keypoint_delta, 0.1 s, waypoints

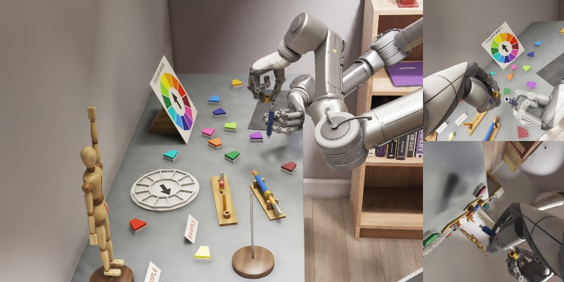R 115 906 1550, -86 -9 -50, 49 11 -86, 1, tips 18 39 122, 19 66 124, 7 48 72, -11 45 63. L 110 807 1535, 1 100 0, 95 0 -31, 11, tips 16 -37 134, 26 -65 135, 7 -63 135, -11 -46 60. Base. Camera 1025, -3 52 85, 100 5 0

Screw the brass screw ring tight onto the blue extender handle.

R500496499501511496497507504t500504498i501496498m500500500r500499500 L503504503489501505510501498t498494499i499502500m500505498r500501501 B500500500
